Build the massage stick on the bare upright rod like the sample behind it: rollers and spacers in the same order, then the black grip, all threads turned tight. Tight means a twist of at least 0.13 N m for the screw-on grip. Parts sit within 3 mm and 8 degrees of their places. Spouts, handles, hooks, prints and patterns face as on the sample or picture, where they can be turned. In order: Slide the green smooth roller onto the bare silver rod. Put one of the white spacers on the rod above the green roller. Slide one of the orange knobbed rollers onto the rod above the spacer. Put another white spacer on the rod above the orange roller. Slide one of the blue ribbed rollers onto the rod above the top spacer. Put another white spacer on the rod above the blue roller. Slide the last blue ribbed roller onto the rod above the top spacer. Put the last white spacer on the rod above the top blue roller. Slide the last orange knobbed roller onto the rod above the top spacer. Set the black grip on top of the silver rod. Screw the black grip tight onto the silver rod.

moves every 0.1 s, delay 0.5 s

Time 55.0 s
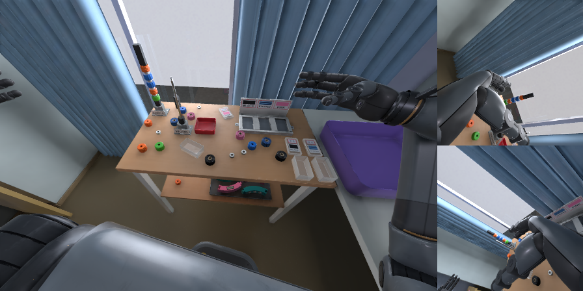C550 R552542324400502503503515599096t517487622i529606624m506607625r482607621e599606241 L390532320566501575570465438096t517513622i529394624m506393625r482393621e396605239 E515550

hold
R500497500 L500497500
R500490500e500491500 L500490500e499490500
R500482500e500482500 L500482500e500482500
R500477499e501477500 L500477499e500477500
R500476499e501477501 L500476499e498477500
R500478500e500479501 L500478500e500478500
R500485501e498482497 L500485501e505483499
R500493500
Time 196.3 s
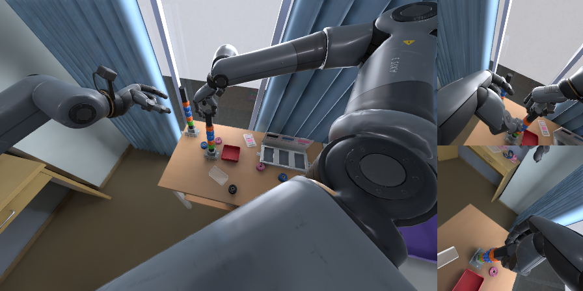C556 R488609362519598492411521540023t516528623i525567624m506567624r486543556e581529325 L457578342574563524538490408033t517488624i527420625m506456575r487460567e376556237 E473556

R501500501500550500500
R502500501499550500500e477499511
R502500500499549500500
R501500499500544499500
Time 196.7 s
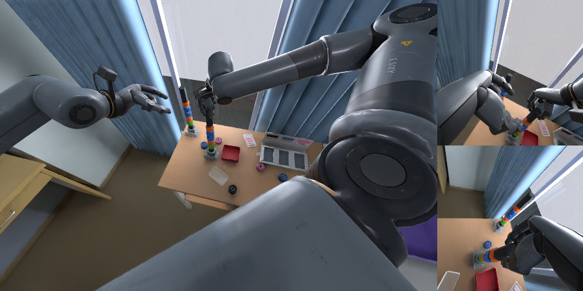C556 R488609362508598481460520589023t517528623i525567624m506567624r486543556e578530327 L457578342574563524538490408033t517488624i527420625m506456575r487460567e376556237 E473556

R501500499499537499500
R501500499499528500500
R501500499500519500500
R501500499500510500500
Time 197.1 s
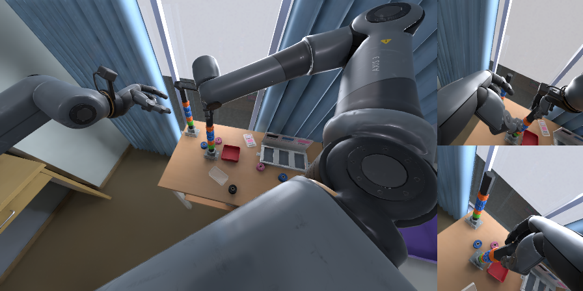C556 R488609362494598480523521595023t517527623i525567625m506567624r486543556e572530330 L457578342574563524538490408033t517488624i527420625m506456575r487460567e376556237 E473556

Rt503521494m500491497
hold
hold
Rt501512497i500494498m500495498
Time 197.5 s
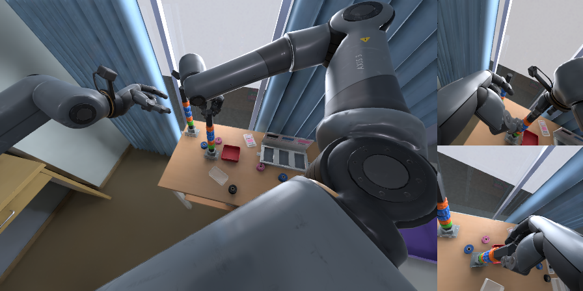C556 R488609362485598486571521568023t517528623i525567625m506567624r486543556e564531333 L457578342574563524538490408033t517488624i527420625m506456575r487460567e376556237 E473556

Rt500501500i500499500m500499500
Rt500499500i500501500m500501500
Rt500499500i500502500m500502500
R500500500t500499500i500502500m500502500
Rt500498500i500503500m500503500
Rt500491499i501507500m500507500r500499503
Rt500493500i501506500r500499505
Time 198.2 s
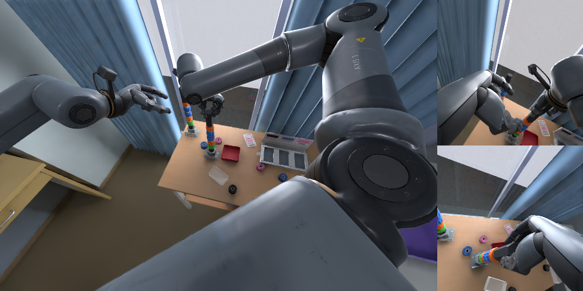C556 R488609362484598487576521561025t517526624i525568625m506568624r486543556e562532334 L457578342574563524538490408033t517488624i527420625m506456575r487460567e376556237 E473556

Rr500499505
Ri500501500m500501500r500499506
R500500500500497500500r500499505
R499500500500491500500r500499504
R499500500500481500500e507497497
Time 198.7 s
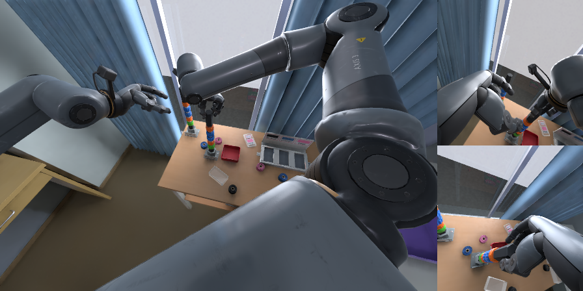C556 R488609362484598487576521561037t517520623i526574625m506574624r487542558e562532334 L457578342574563524538490408033t517488624i527420625m506456575r487460567e376556237 E473556

R499500500500469500500r500500501
R499499501500459500500r500500501
R499500500499452500500e523497490
R499500500500448501500
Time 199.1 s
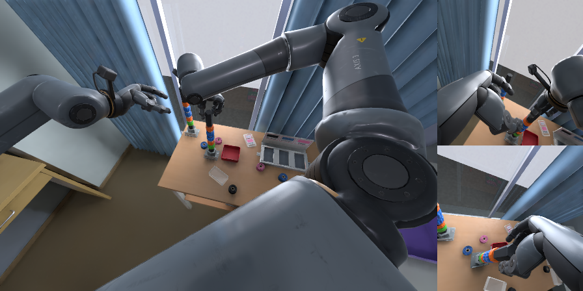C556 R488609362484598486574521564042t516517624i526576625m506576624r487541565e563532334 L457578342574563524538490408033t517488624i527420625m506456575r487460567e376556237 E473556

R498499499500447501500
R498500498500447500500
R498500499500447500500e515496490
R498500499500448500500
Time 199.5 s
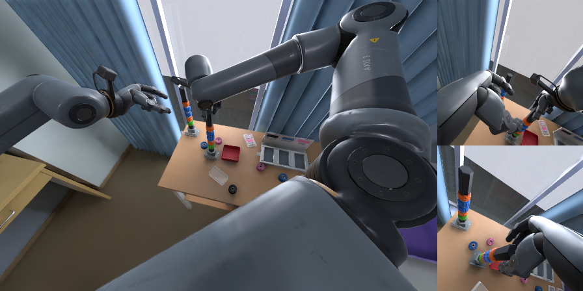C556 R488609362495598479525521595042t516517624i526576625m506576624r487540567e571531331 L457578342574563524538490408033t517488624i527420625m506456575r487460567e376556237 E473556

R499499499500450501500
R500499498500451501500
R500499498500451500500
R500500498500451499500
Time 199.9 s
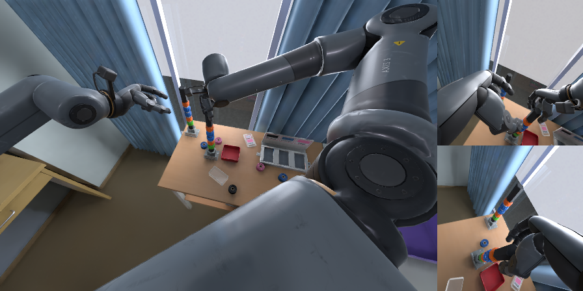C556 R488609362511598482449521583042t516517624i526576625m506576624r487540567e579530326 L457578342574563524538490408033t517488624i527420625m506456575r487460567e376556237 E473556

R500500498500449500500
R500500498500447500500e483505511
R501500498500446500500
R501500498500446499500
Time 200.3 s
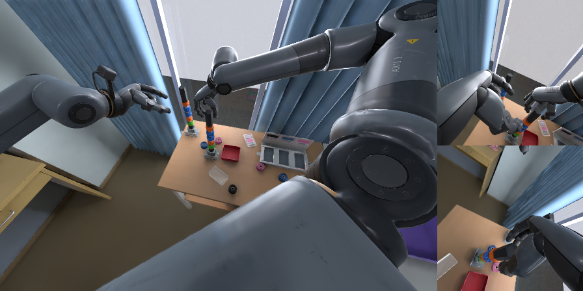C556 R488609362520598495406521527042t516517624i526576625m506576624r487540567e580529325 L457578342574563524538490408033t517488624i527420625m506456575r487460567e376555237 E473556

R502500498500446499500e474509513
R502500499500447499500
R502500500500447499500
R503500500500447499500e476505508
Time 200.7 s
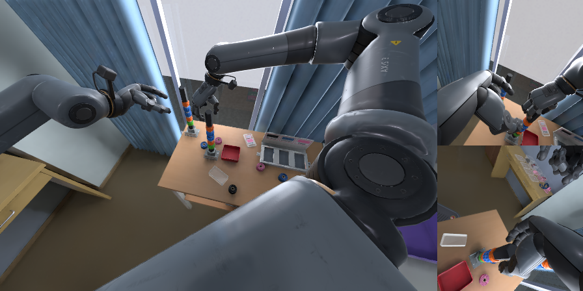C556 R488609361518598511414521454042t516517624i526576625m506576624r487540567e573532330 L457578342574563524538490408033t517488624i527420625m506456575r487460567e376556237 E473556

R503500501500447499500
R503500501501447499500
R502500501501447499500e486501503
R502500501501448499500
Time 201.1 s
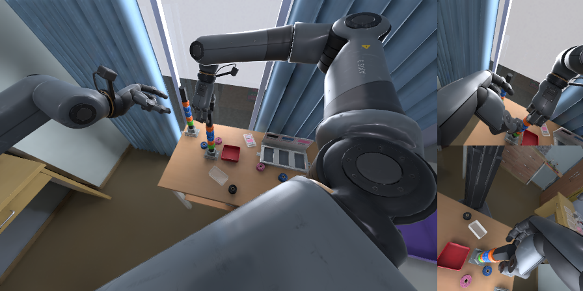C556 R488609361506598520464521409042t516517624i526576625m506576624r487540567e566535333 L457578342574563524538490408033t517488624i527420625m506456575r487460567e376556237 E473556

R501500502501454499500
R501500501500461500500e498497500
R501500501500471500500
R500499501500481500500
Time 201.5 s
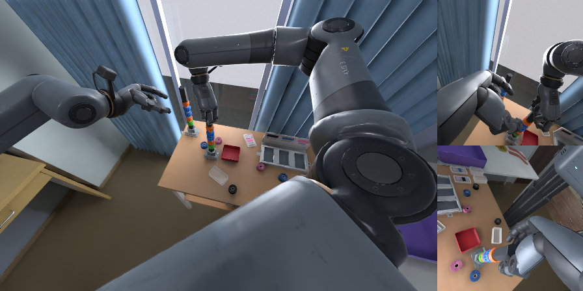C556 R489609361490598519541521411042t516517624i526576625m506576624r487540567e557537336 L457578342574563524538490408033t517488624i527420625m506456575r487460567e376556237 E473556

R500500500500491500500
hold
R500500500
hold
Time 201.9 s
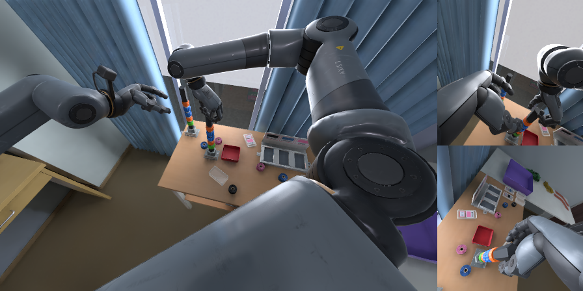C556 R489609362481598509586522454042t516517624i526576625m506576624r487540567e555537337 L457578342574563524538490408033t517488624i527420625m506456575r487460567e376556237 E473556

Rt500504500i500497500m500497500
Rt500509500i499492500m500492500
Rt500506500i499494500m500494500
Rt501511498i500495499m500495499r500500499
Rt500502500i500498500m500498500r500499500
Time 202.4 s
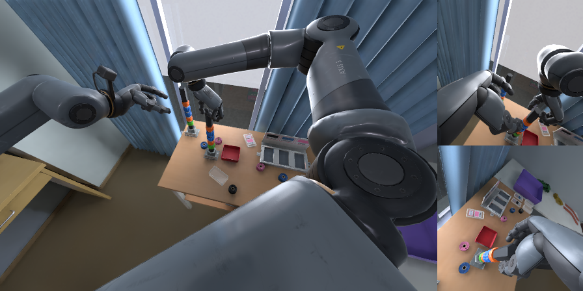C556 R489609362480598507591521465042t516517624i526576625m506576624r487540567e555537336 L457578342574563524538490408033t517488624i527420625m506456575r487460567e376556237 E473556

Rt500499500i500498500m500496500
Rt501512497i500494499m500494498r500500499
Rt503528490i499488496m500489495r500500497
R500500500500501500500t505538484i499483494m500484493
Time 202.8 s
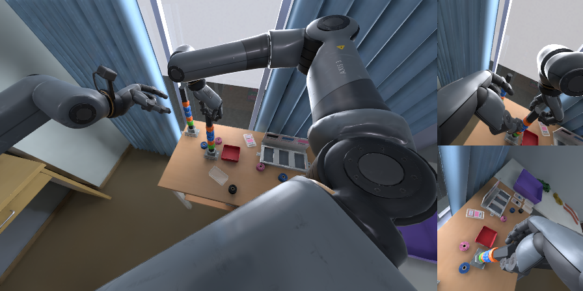C556 R489609362480598507591522465029t516524624i526570625m506570624r487540567e555537336 L457578342574563524538490408033t517488624i527420625m506456575r487460567e376556237 E473556

R500500500500506500500t504535485r500500497
R500499499500514500500t505535485i499482494m500483493r500500497
R499499499500527500500t505534486r500500497
R499500498501538500500t505532487i499483495m500484494r500500497e500500500
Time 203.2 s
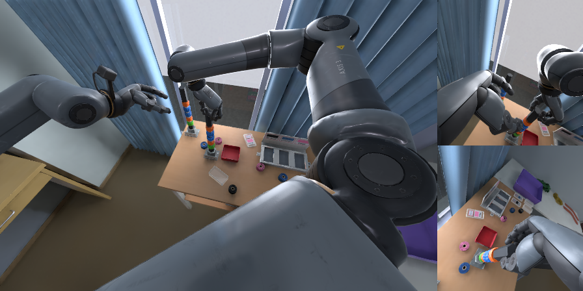C556 R489609362480598507591521465024t517527623i525568624m506567624r487540565e555537336 L457578342574563524538490408033t517488624i527420625m506456575r487460567e376556237 E473556

R499500498501545501500t505530488i499484495m500485494r500500497
R499500499500550501500t505528489i499485496m500486495
R499500499500553501500t504527490i499486496m500487495r500501498e513498497
R499500499500553500500t504526491
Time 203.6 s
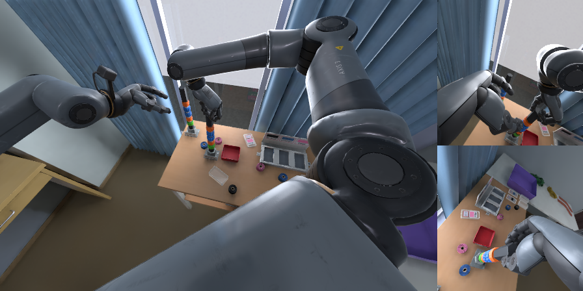C556 R489609362482598510585521451022t516528623i525567624m506568624r487540562e554537337 L457578342574563524538490408033t517488624i527420625m506456575r487460567e376556237 E473556

R499500499500553500500t504525491i499487496r500501499
R498500500500553501500m500488496r500501499e522493493
R498500500501553501500t504524492r500501499
R499500501501552500500i499487497r500501499
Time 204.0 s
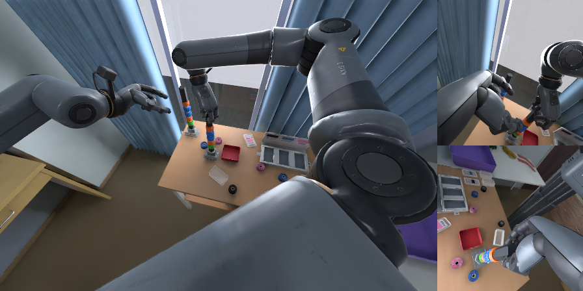C556 R488609361493598519533521408023t516528623i525567624m506567624r487540559e556538336 L457578342574563524538490408033t517488624i527420625m506456575r487460567e376556237 E473556

R499500501500552500500r500501499
R499500501500552500500e521488488
R499500501501552500500
R499500501501552500500t503523492i499488496m500490496
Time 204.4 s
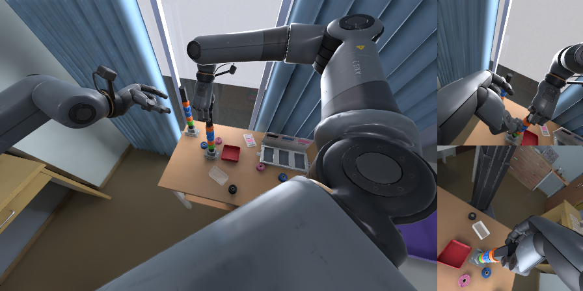C556 R488609361509598519456521413023t516528623i525568624m506567624r487541557e564536334 L457578342574563524538490408033t517488624i527420625m506456575r487460567e376556237 E473556

R500500501501550500500t503523493i499489497
R500500501500548500500
R500500502500548500500t503523492
R501500502500549500500e502498498
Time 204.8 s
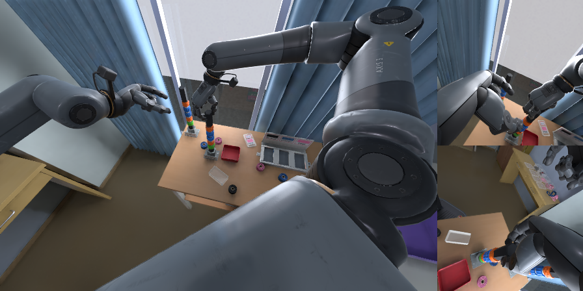C556 R488609362520598506407521469023t517528623i525567625m506567624r486542556e573532329 L457578342574563524538490408033t517488624i527420625m506456575r487460567e376556237 E473556

R501500501500550500500
R501500501500552500500t503524492i499488496m500489496
R501500501500553500500t503525491i499487496
R501500501500554500500e480500511
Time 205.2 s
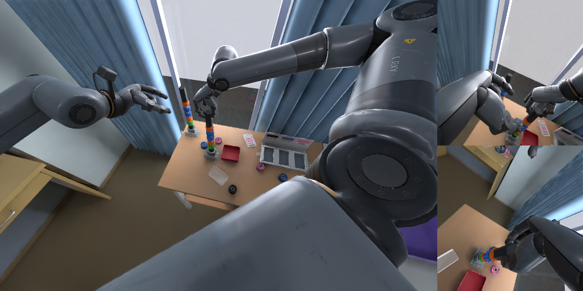C556 R488609362519598491411521540023t517527623i525567624m506567624r486543556e580529325 L457578342574563524538490408033t517488624i527420625m506456575r487460567e376556237 E473556

R501500501500554499500m500488496
R502500500500553499500t504526491
R502500499500549500500
R501500499499543500500e476500509
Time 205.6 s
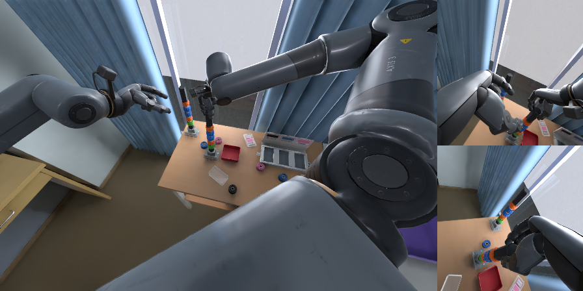C556 R488609362505598480472521594023t516528623i525567624m506567624r486543556e578530327 L457578342574563524538490408033t517488624i527420625m506456575r487460567e376556237 E473556

R501500499499534500500
R501500499499524500500t504525492
R501500499499514500500
R500500499499506500500
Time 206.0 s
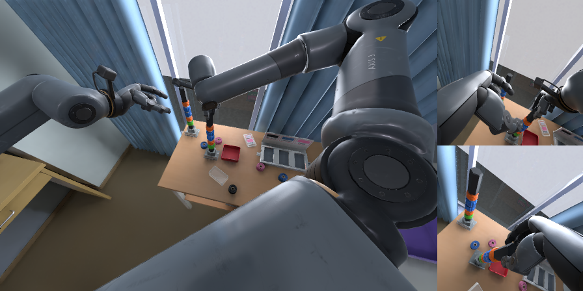C556 R488609362489598482546521586023t516528623i525567624m506567624r486543556e568531332 L457578342574563524538490408033t517488624i527420625m506456575r487460567e376555237 E473556

hold
R500500500500500500500t504524492i499488497m500489496
hold
hold
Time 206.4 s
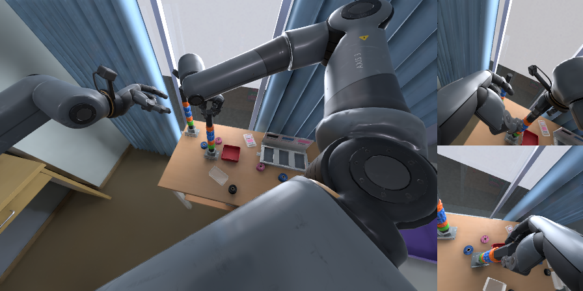C556 R488609362483598487574521563023t516528623i525567624m506567624r486543556e563531333 L457578342574563524538490408033t517488624i527420625m506456575r487460567e376556237 E473556

Rt502512497i500494498m500494498
Rt499500500i500499500m500499500
Rt500499500i500501500m500501500
Rt500499500i500502500m500502500
Rt500499500i500502500m500502500
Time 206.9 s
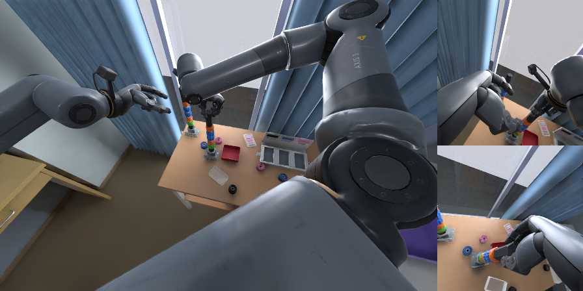C556 R488609362483598487576521561024t517527623i525568624m506567624r486543556e562531334 L457578342574563524538490408033t517488624i527420625m506456575r487460567e376556237 E473556

Rt500498500i500503500m500503500
Rt500491500i501507500m500508500r500499504
Rt500493500i501505500m500506500r500499505
Rr500499505
Ri500501500r500499506
R500500500500497500500r500499505
R500500500500490500500t501500500r500499504
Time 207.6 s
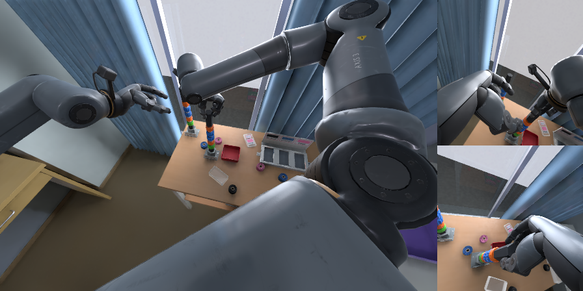C556 R488609362483598487576521561034t516522624i526573625m506573624r487542557e562531334 L457578342574563524538490408033t517488624i527420625m506456575r487460567e376556237 E473556

R499500500500479500500
R499499500500468500500r500500501e515496494
R499499500500458500500
R498499500500451500500
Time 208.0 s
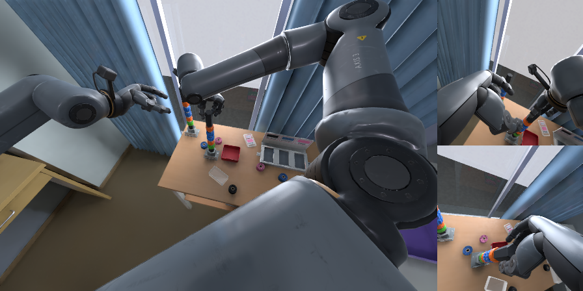C556 R488609362483598486575521563042t516517624i526576625m506576624r487540565e562531334 L457578342574563524538490408033t517488624i527420625m506456575r487460567e376556237 E473556

R498500500500449500500
R499500499500448501500e522498488
R498500499500447501500
R498500499500446501500
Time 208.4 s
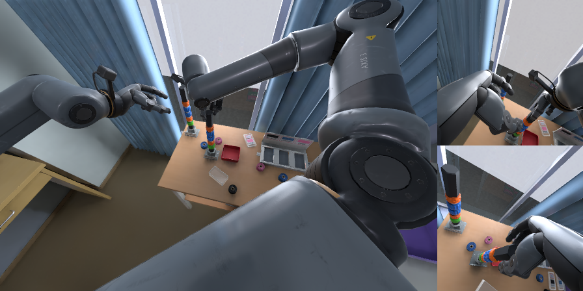C556 R488609362490598481547521585042t517517624i526576625m506576624r487540566e566530332 L457578342574563524538490408033t517488624i527420625m506456575r487460567e376556237 E473556

R499500498500448500500
R499499499500450500500
R499499499500451500500e498495500
R500500499500452501500
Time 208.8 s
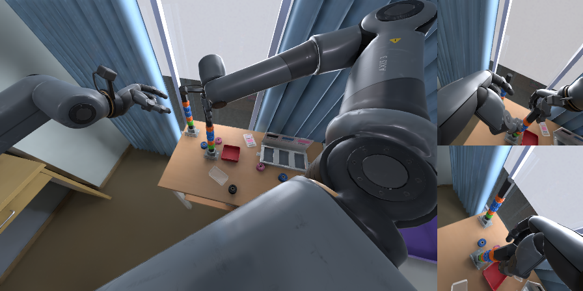C556 R488609362506598480474521594042t517517624i526576625m506576624r487540567e576530328 L457578342574563524538490408033t517488624i527420625m506456575r487460567e376556237 E473556

R500500498500451500500
R500500498500450500500
R500500498500449500500
R501500498500448499500e480508512
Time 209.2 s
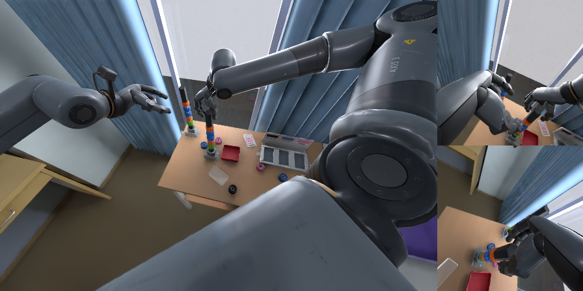C556 R488609362519598490416521549042t517517624i526576625m506576624r487540567e580529325 L457578342574563524538490408033t517488624i527420625m506456575r487460567e376556237 E473556

R502500498500448499500
R501499498500447500500
R502500498500446500500e475508511
R503500500500447499500
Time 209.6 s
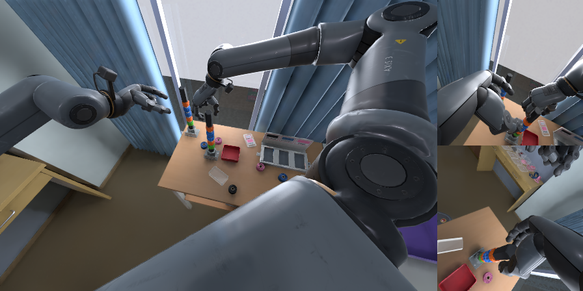C556 R488610362519598507407520470042t517517624i526576625m506576624r487540567e575531329 L457578342574563524538490408033t517488624i527420625m506456575r487460567e376556237 E473556

R503500501500447499500
R502500500500446499500e478503506
R502500501501447499500
R502500502501447499500
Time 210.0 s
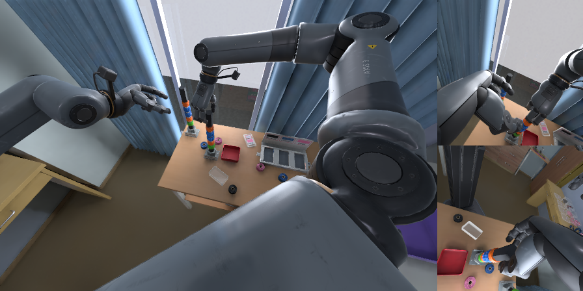C556 R488609361510598518448520417042t517517624i526576625m506576624r487540567e568534332 L457578342574563524538490408033t517488624i527420625m506456575r487460567e376556237 E473556

R502500501501448499500e490500502
R502500502501454499500
R501500502501461500500
R500500501500471500500e499498500
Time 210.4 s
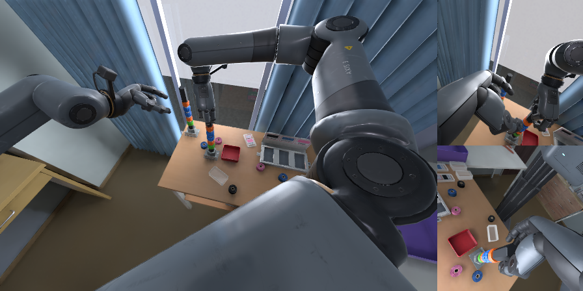C556 R488609361493598520523521405042t517517624i526576625m506576624r487540567e559537336 L457578342574563524538490408033t517488624i527420625m506456575r487460567e376556237 E473556

R501500501500481500500
R500500500501491500500
hold
R500500500500500500500
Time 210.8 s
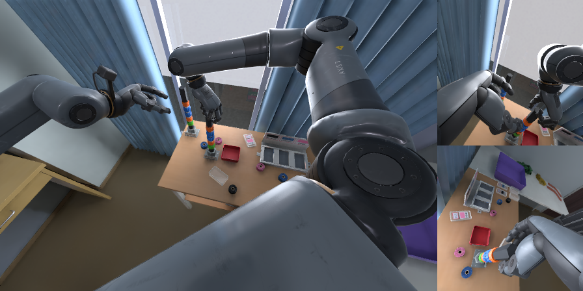C556 R489609362482598511581521445042t517517624i526576625m506576624r487540567e554537337 L457578342574563524538490408033t517488624i527420625m506456575r487460567e376556237 E473556

hold
hold
Rt500503500i500498500m500498500
Rt500509500i499492500m500492500
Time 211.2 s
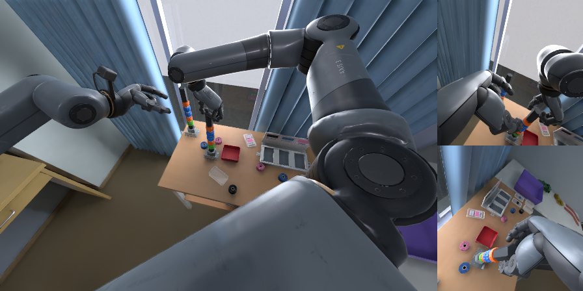C556 R489610362480598507592522466042t517517624i526576625m506576624r487540567e555536336 L457578342574563524538490408033t517488624i527420625m506456575r487460567e376556237 E473556

Rt500512500i499489500m500488500
Rt500509498i500496499m500496499r500500499
Rt502521494i499491498m500492497r500500497
Rt504534487i499484495m500486494
R500499500500501500500t504535485i499481494m500483493r500500497
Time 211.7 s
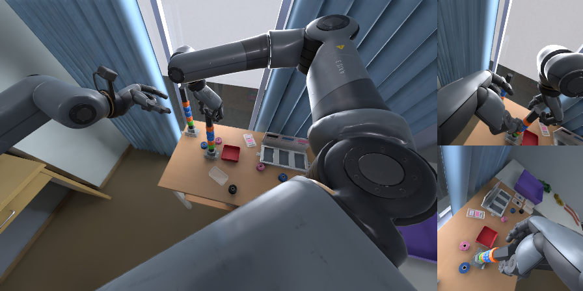C556 R489610362480598507592522466039t517519624i526575625m506575624r487540567e555536336 L457578342574563524538490408033t517488624i527420625m506456575r487460567e376556237 E473556

R500499499500506500500t504535484i498480493m500481492r500500497
R500499499500514500500t505534485r500500497
R500499499500527500500t505532486i498481494m500482493r500500497
R499499498501538501500t505530488i499482495m500483494r500500497e501500500
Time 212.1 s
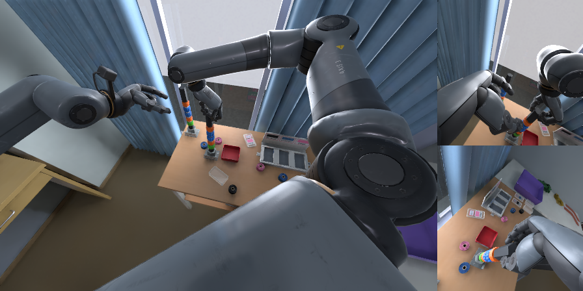C556 R489610362480598507592521466023t517528623i525568624m506568624r487540564e555536336 L457578342574563524538490408033t517488624i527420625m506456575r487460567e376556237 E473556

R499499498501546501500t504528489i499483495m500484494
R499500499500550501500t504526490i499484495m500485494r500501498e508497498
R499500499500553501500t503524491i499486496m500487495
R499499499500553500500t503523492r500501499
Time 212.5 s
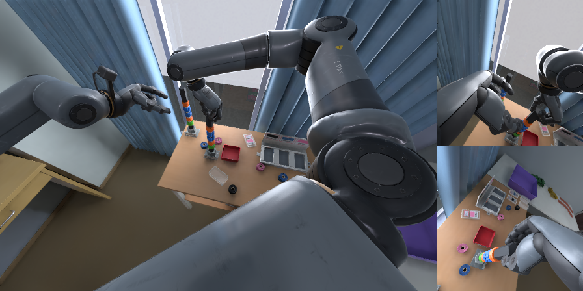C556 R489610362482598510585521452022t516529623i525568624m506568624r487540561e554537337 L457578342574563524538490408033t517488624i527420625m506456575r487460567e376556237 E473556

R498499499500553500500t503522493i499487497m500488496r500501499
R498500500500553501500r500501499e522494493
R499500500500552501500r500501499
R499499500501553500500t503522493i499488497
